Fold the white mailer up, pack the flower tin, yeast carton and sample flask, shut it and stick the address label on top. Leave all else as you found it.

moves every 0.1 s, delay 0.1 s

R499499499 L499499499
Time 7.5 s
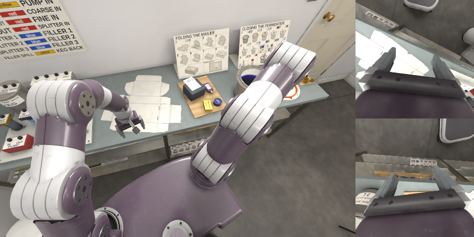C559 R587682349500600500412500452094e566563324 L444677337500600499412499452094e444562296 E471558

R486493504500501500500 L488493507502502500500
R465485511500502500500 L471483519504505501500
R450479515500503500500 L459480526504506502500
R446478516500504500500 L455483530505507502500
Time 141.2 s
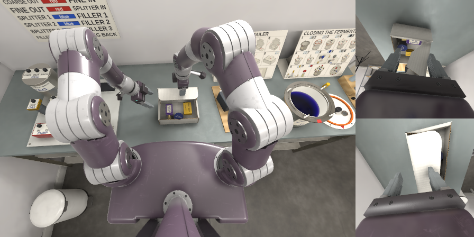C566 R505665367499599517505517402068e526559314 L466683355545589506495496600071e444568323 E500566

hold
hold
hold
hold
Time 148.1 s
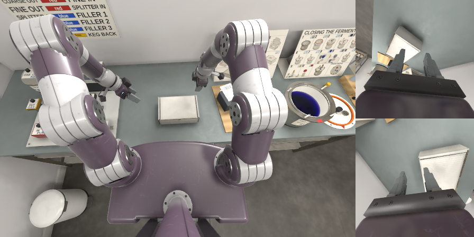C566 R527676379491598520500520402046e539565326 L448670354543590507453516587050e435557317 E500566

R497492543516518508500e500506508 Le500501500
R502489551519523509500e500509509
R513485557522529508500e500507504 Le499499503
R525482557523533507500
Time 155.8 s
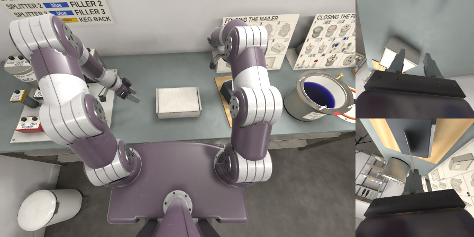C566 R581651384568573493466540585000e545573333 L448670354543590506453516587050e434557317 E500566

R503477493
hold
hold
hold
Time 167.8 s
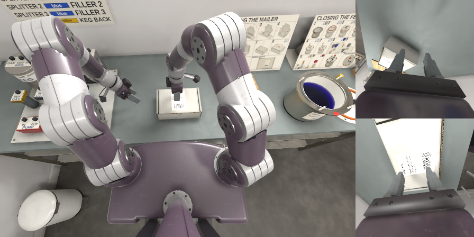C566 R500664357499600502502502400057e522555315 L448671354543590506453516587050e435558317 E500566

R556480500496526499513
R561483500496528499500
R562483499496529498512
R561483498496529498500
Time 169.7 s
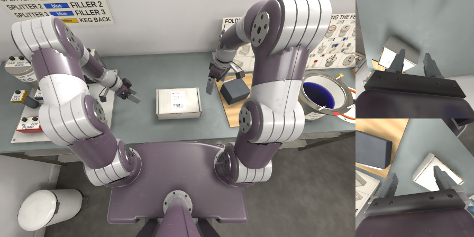C566 R544649357500600493435495425094e546545310 L448671354543590507453516587050e434558317 E500566

done
